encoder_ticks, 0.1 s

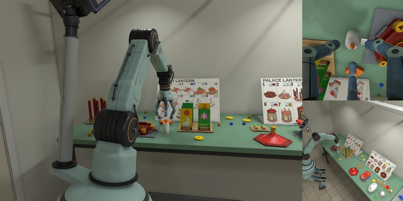R joints -17 25 87 -4 58 -71, 496 158 904, -1 0 -100, 0 100 0, 55, tips 0 -36 147, 31 18 147, -31 18 147. Torso joints 178. Base. Camera -559 -542 1274, 78 59 -21, 60 -80 -4
1849,2330,3039,2007,2710,1241,55,0,-36,147,31,18,147,-31,18,147,178,0,0,2048

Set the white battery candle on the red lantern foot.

1851,2335,3043,2007,2700,1239,34,0,-29,145,24,14,145,-24,14,145,178,0,0,2048
